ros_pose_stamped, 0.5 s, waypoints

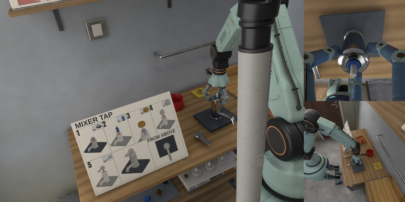R 446 -118 127, 1 0 -100, -53 -85 0, 58, tips 0 -37 146, 34 13 146, -27 24 146. Base. Camera -293 495 777, 78 -28 -56, -41 -91 -11
pose: {position: {x: 0.4460, y: -0.1181, z: 0.1267}, orientation: {x: -0.961, y: 0.277, z: -0.004, w: 0.000}}
gripper: {position: 0.0576}
thumb: {thumb_x: 0.0000, thumb_y: -0.0373, thumb_z: 0.1458}
index: {index_x: 0.0341, index_y: 0.0130, index_z: 0.1457}
middle: {middle_x: -0.0275, middle_y: 0.0244, middle_z: 0.1455}
base: {forward: 0.0000, left: 0.0000, turn_left: 0.000}

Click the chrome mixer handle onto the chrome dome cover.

pose: {position: {x: 0.4459, y: -0.1182, z: 0.1296}, orientation: {x: -0.964, y: 0.265, z: -0.004, w: 0.000}}
gripper: {position: 0.0670}
thumb: {thumb_x: 0.0000, thumb_y: -0.0413, thumb_z: 0.1464}
index: {index_x: 0.0361, index_y: 0.0206, index_z: 0.1465}
middle: {middle_x: -0.0355, middle_y: 0.0214, middle_z: 0.1465}
base: {forward: 0.0000, left: 0.0001, turn_left: 0.000}
